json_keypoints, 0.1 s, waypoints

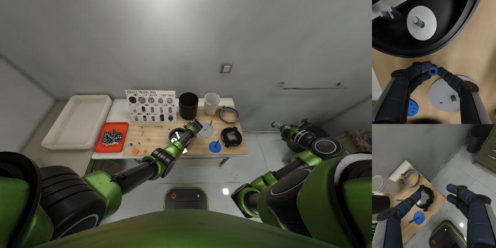R 424 -501 1242, 56 -26 -79, -63 -75 -20, 50, tips 0 -34 146, 12 33 147, -12 33 147. L 582 -67 898, -4 1 -100, 100 -6 -4, 9, tips 0 14 145, 12 -12 147, -12 -11 146. Base. Head 0 58. Camera 103 -2 1821, 53 0 -85, 0 -100 0
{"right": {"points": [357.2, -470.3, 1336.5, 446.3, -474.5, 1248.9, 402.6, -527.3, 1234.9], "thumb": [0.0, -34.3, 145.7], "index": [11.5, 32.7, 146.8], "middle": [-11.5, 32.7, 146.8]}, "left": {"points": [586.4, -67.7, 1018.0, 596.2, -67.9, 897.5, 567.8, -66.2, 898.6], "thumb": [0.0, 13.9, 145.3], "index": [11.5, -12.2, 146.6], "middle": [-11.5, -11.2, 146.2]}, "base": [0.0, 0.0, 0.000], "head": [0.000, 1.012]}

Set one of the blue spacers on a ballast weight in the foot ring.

{"right": {"points": [357.0, -469.8, 1336.6, 446.2, -474.1, 1249.1, 402.3, -527.0, 1235.1], "thumb": [0.0, -34.3, 145.1], "index": [11.5, 33.4, 146.7], "middle": [-11.5, 33.4, 146.7]}, "left": {"points": [584.2, -64.9, 1060.2, 589.9, -64.6, 939.9, 570.0, -63.4, 940.6], "thumb": [0.0, 1.3, 140.2], "index": [11.5, -1.2, 142.5], "middle": [-11.5, -3.1, 143.0]}, "base": [-0.1, 0.1, -0.001], "head": [-0.007, 1.013]}
